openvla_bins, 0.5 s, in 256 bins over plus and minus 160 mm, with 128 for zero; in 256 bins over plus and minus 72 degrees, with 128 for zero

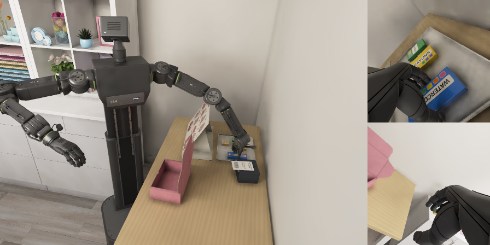R -418 156 995, 28 89 36, 88 -9 -46, 50, tips 13 8 104, 18 70 105, 4 71 105, -10 71 102, -23 72 91. L 340 206 1591, -8 87 48, -15 47 -87, 58, tips 13 -4 104, 18 -75 105, 3 -75 105, -11 -76 102, -23 -77 91. Base. Camera 979, 3 -87 -50

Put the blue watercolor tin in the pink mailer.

128 128 128 128 128 128 156 128 128 128 128 128 128 128 128 128 128 128 128 128 128 128 128 128 128 128 127 128 109 128 127 128 127 129 128 128 129 129 128 133 128 127 134 128 128 128 128
